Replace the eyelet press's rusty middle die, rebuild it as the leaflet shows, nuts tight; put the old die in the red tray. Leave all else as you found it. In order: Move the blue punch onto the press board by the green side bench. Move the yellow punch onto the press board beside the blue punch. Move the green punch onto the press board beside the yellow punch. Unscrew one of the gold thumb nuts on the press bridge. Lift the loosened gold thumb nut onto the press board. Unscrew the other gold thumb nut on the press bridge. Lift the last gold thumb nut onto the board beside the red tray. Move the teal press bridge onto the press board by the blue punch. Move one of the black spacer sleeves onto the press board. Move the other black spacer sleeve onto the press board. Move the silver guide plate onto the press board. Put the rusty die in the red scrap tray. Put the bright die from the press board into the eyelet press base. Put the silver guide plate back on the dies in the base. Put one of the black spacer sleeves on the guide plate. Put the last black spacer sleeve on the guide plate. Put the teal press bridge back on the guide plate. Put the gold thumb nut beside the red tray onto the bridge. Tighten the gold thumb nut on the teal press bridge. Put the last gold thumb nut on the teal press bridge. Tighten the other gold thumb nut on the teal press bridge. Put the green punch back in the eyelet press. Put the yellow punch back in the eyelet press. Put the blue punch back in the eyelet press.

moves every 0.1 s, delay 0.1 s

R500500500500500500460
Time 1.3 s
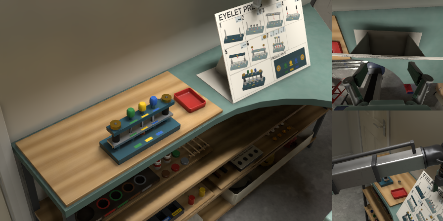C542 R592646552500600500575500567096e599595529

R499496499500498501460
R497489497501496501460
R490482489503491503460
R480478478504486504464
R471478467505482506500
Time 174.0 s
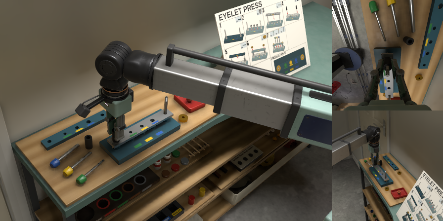C542 R477688434500600499434500575020e500631427

R500501500500500499512
hold
hold
hold
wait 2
R500495500
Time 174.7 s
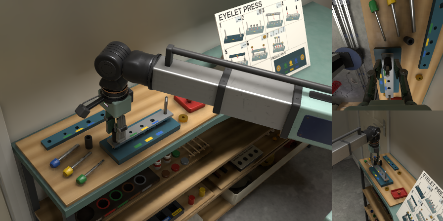C542 R477688434501600499434501575032e500632427

R500488500
R499476500
R497462501
R489458502
R478463504
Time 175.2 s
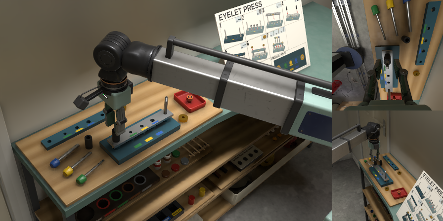C542 R476680435501600499434501575032e500626427

R466483506
R458509507
R458531507
R465545506
R475545504
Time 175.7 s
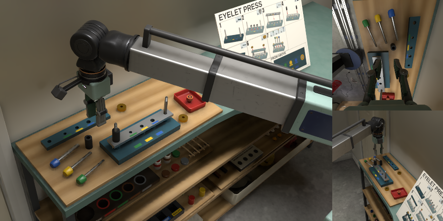C542 R462679438501600499434501575032e487622430

R486539502501500501500
R493527501
hold
hold
hold
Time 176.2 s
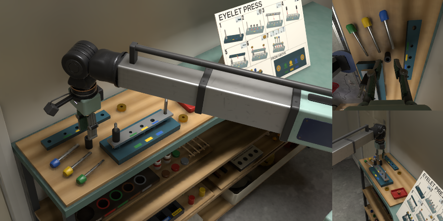C542 R457691439500600500434500575032e481634431

hold
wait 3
R500508500
R499517500499500500500
R499523500
R499524500
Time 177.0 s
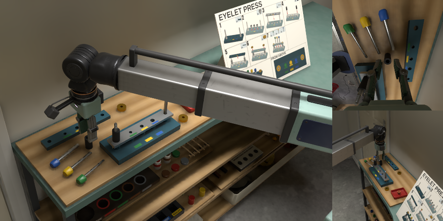C542 R457695439500600500434500575032e481636431

R500517500
hold
hold
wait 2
R500500500500500500481
hold
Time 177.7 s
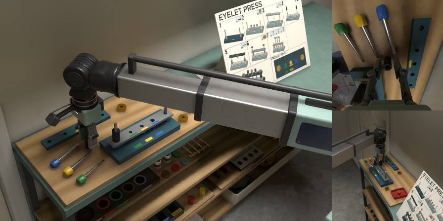C542 R457700439500600499434500575032e481642431

hold
hold
hold
hold
R500496500
R500488500500500500490
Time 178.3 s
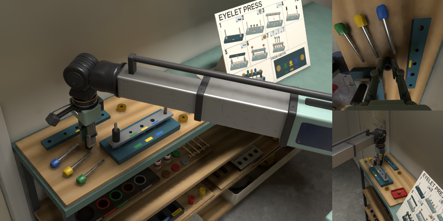C542 R457700439500600499434500575020e481642431

R504474502
R511460505
R521451511
R532449516
R542453522
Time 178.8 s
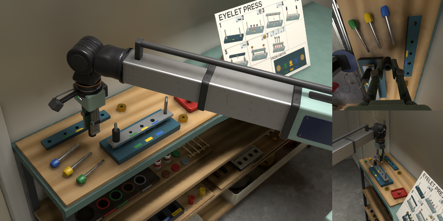C542 R461687440500600499434500575020e483632432

R550459526
R554465528
R557471530
R559476531
R561481532
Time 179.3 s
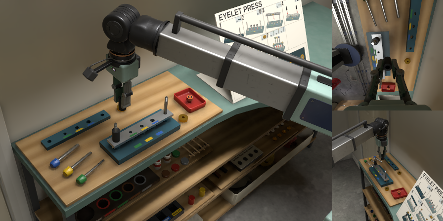C542 R482671451500600499434500575020e503618440

R561487532
R560494531
R551501527
R538508519
R523510512
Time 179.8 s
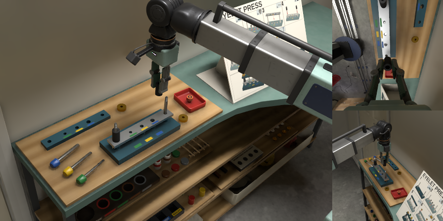C542 R506667462500600499434500575020e526614449

hold
hold
hold
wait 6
R500503500
R500505501
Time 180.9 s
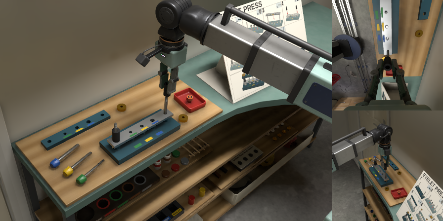C542 R510670464500600499434500575020e531616451

R500507501
R500509501
R500512500
R500516500
R500519500
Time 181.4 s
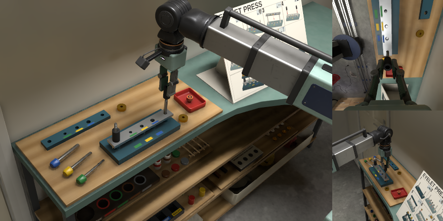C542 R510673464500600499434501575020e531619451

R500523500
R500529500
R500532500
R500527500
R500520500
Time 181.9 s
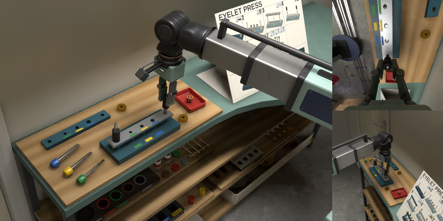C542 R510683464500600499434501575020e531627451

R500511500
hold
hold
hold
R500501500500500500524
hold
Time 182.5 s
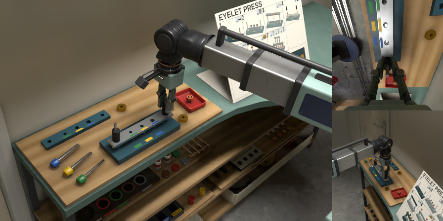C542 R510688464500600499434500575020e531631451

hold
hold
hold
hold
R500495500
R500488500
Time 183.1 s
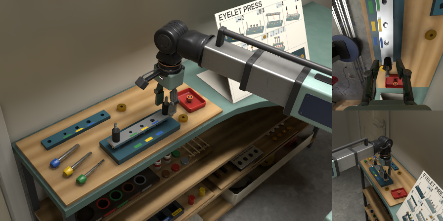C542 R510688464500600499434500575044e531632451

R497479499
R490471498
R476470495
R459473492
R445482490
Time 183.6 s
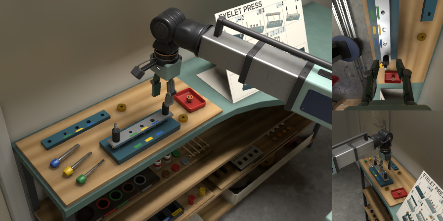C542 R506679464500600500434500575044e528624451

R437489488
R434496487
R433502487
R433507487
R433512487
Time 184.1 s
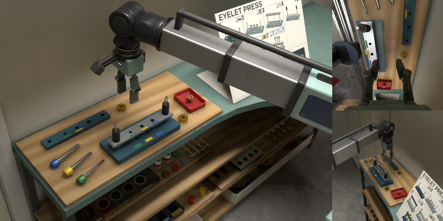C542 R480675460500600500434501575044e505620449

R435517487500499501500
R436523488
R442531489
R450538490
R463539493
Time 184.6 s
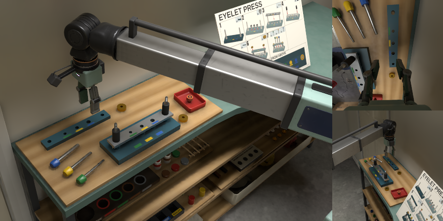C542 R454684456500600500433500575044e479627447

R478535496501500500500
R489525498
hold
hold
hold
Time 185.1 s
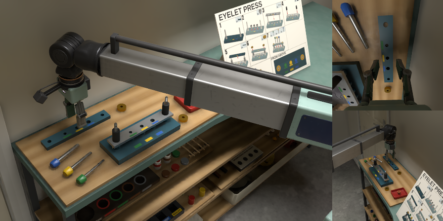C542 R446696455500600500433500575044e469638445

hold
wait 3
R499509499
R499517499499499500500
R499524499
R500524500
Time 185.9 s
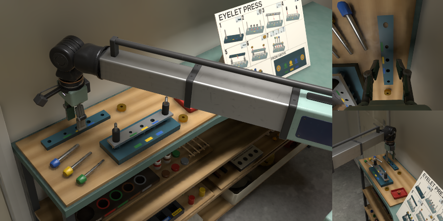C542 R446699454500600500433500574044e469640445

R500518500
hold
hold
hold
hold
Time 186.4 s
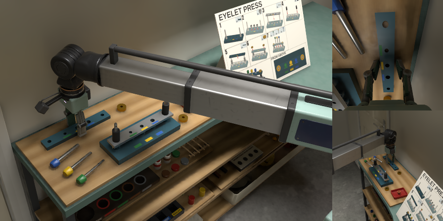C542 R446704454500600500433500574044e469646445

R501500500500500500480
hold
hold
R500500500
R500499500
R500492500
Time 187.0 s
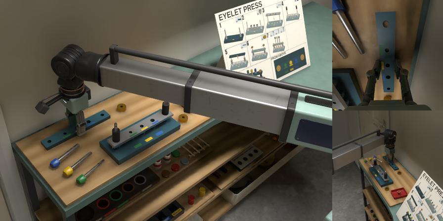C542 R446704454500600500433500574034e469646445

R501481500
R507465499
R516453498
R530447497
R542449497
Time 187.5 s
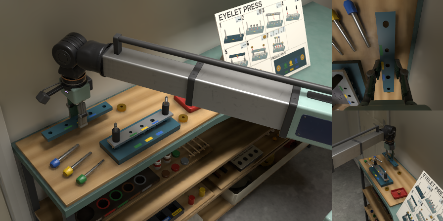C542 R449693454500600500433500574034e471638445

R552454496500501500500
R558460496
R563467495
R565473495
R566481495
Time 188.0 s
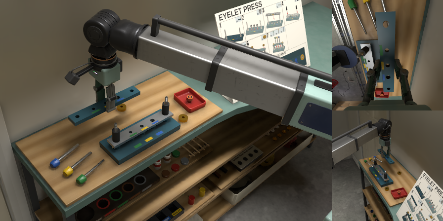C542 R471676451500600500433500575034e491622442

R563488495
R550498496
R535505498
R519506499
hold
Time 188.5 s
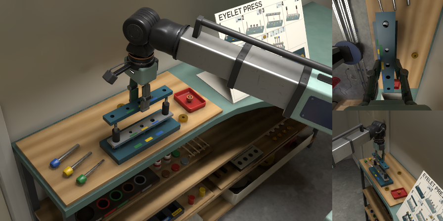C542 R492674449500600500433500575034e514619439

hold
hold
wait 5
R500502500
R500505501
R500507501
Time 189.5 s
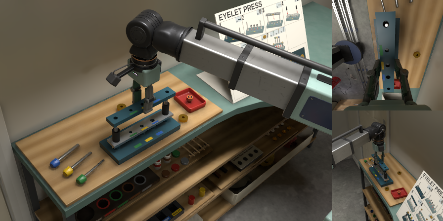C542 R493675449500600500433500575034e516620439

R500509500
R500513500
R500516500
R500516500
R500514500
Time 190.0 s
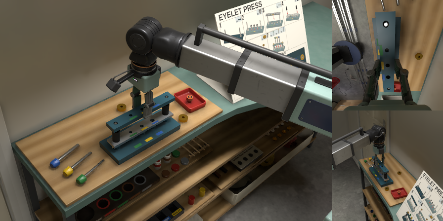C542 R493680449500600500433500575034e516624439

R500509500
R500505500
hold
hold
R500501500500500500510
hold
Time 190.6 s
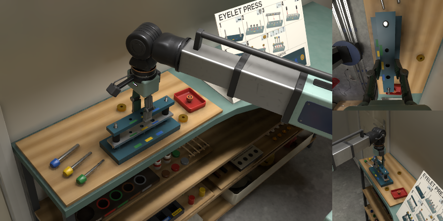C542 R493683449500600500433500575034e516627439

hold
hold
R500495500
R500487500
R506475504500497500500
